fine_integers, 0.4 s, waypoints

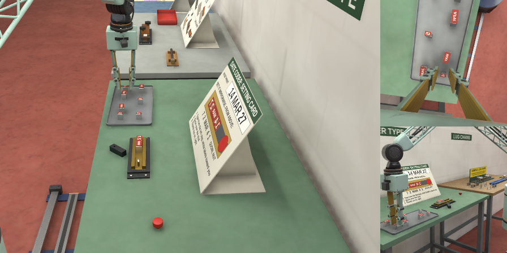R 907 -377 46, 0 0 -100, -2 100 0, 36. Camera -664 -506 758, 86 -8 -51, -8 -100 2
90741,-37734,4613,-383,31399,61,3611

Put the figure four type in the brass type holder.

90746,-37736,4343,-454,31386,47,3612
